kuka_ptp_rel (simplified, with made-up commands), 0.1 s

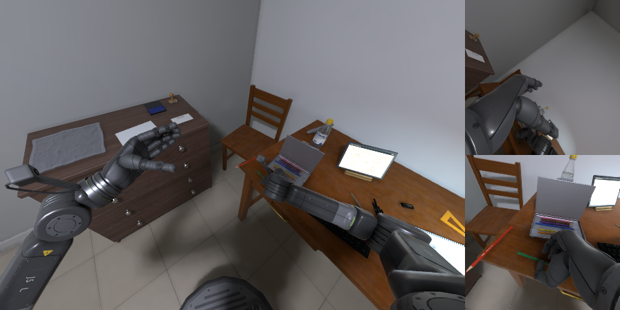R joints 37 49 -50 115 6 -90 128, 512 -295 16, 44 17 -88, 36 -93 0, 9, tips 18 30 106, 18 64 108, 6 43 74, -10 40 66, -21 39 60. L joints 30 37 -22 130 -107 26 -107, 440 37 350, -8 -99 15, -99 7 -9, 96, tips 15 12 123, 21 -106 124, 4 -106 125, -13 -107 122, -28 -104 102. Torso joints 170. Camera 168 -22 591, 66 -20 -73, -24 -97 4

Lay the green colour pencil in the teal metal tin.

R: PTP_REL {A1 0.04, A2 -0.07, A3 -0.33, A4 -0.44, A5 -0.16, A6 0.23, A7 0.40}
R: GRIP(8.7)
L: PTP_REL {A1 0.03, A2 -0.02, A3 0.02, A4 0.02, A5 -0.05, A6 0.04, A7 0.07}
